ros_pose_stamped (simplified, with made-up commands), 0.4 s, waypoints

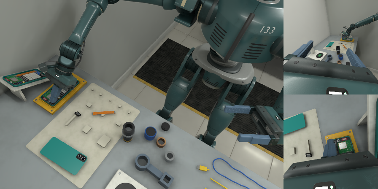R 549 -495 47, 61 -3 -79, -5 -100 0, 0. L 402 102 277, 49 -87 -7, -83 -44 -36, 110. Base. Camera 808 -13 773, -54 -24 -81, -53 84 11
right_pose: {position: {x: 0.5491, y: -0.4952, z: 0.0465}, orientation: {x: 0.945, y: -0.022, z: 0.325, w: 0.007}}
right_gripper: {position: 0.0000}
left_pose: {position: {x: 0.4024, y: 0.1024, z: 0.2769}, orientation: {x: 0.554, y: -0.478, z: 0.642, w: 0.231}}
left_gripper: {position: 0.1100}
base: {forward: 0.0000, left: 0.0000, turn_left: 0.000}

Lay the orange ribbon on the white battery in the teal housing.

right_pose: {position: {x: 0.4981, y: -0.3869, z: 0.0543}, orientation: {x: 0.913, y: -0.238, z: 0.320, w: 0.084}}
right_gripper: {position: 0.0220}
left_pose: {position: {x: 0.4024, y: 0.1025, z: 0.2767}, orientation: {x: 0.554, y: -0.478, z: 0.642, w: 0.231}}
base: {forward: -0.0001, left: -0.0001, turn_left: 0.000}
